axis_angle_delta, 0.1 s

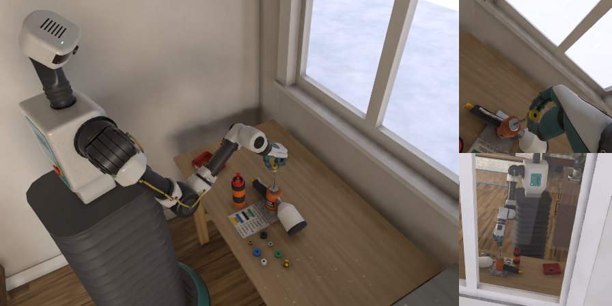R 550 -282 263, 2 1 -100, 97 -25 2, 18, tips 15 31 124, 23 62 125, 6 64 125, -10 43 56, -22 42 51. Base. Camera -222 -911 1213, 49 56 -66, 72 -69 -5

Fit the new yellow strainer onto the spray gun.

position: 0.0 0.0 -0.5; rotation: 0.15 -0.94 -0.30 0.1; gripper: 0.3; thumb: 0.1 1.2 -0.3; index: -0.1 -0.5 -0.2; middle: 0.0 -0.7 -0.3; ring: 0.0 -0.1 0.0; little: 0.1 0.0 0.0
base: 0.0 0.0 0.0
